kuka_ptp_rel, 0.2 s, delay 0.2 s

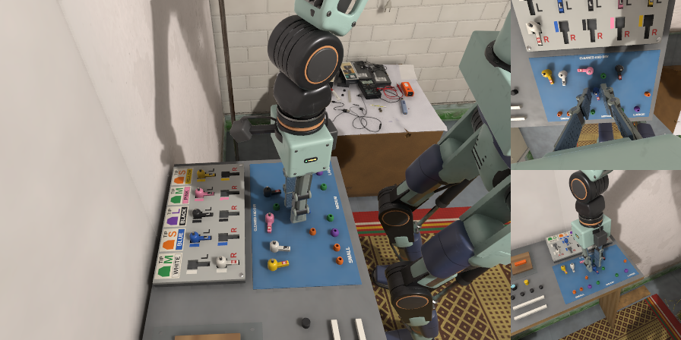R joints -26 38 5 114 -6 29 15, 415 222 31, 0 -1 -100, 35 -94 0, 24. Torso joints 408. Base. Camera 416 611 514, 11 -69 -72, -99 -13 -4

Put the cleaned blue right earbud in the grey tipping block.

GRIP(9.9)
